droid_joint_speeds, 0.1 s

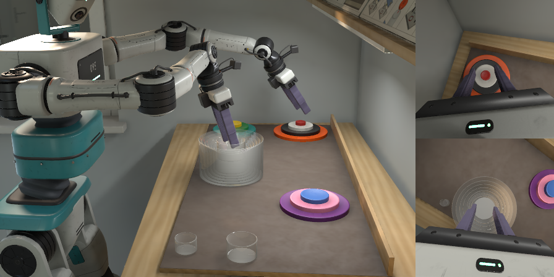R joints 90 3 -84 83 -104 87 -125, 499 88 119, 27 13 -96, 42 -91 0, 50. L joints 101 42 -117 50 -90 51 -145, 723 483 107, 52 21 -83, 38 -92 0, 56. Torso joints 384. Base. Camera 597 -1339 603, -11 94 -32, 99 11 -2

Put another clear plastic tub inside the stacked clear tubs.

[-0.13, 0.01, -0.11, 0.02, -0.11, -0.13, 0.03, 0.59, 0.00, 0.00, 0.00, 0.01, 0.00, 0.00, 0.01, 0.56, 0.000, 0.000, 0.000, 0.00]
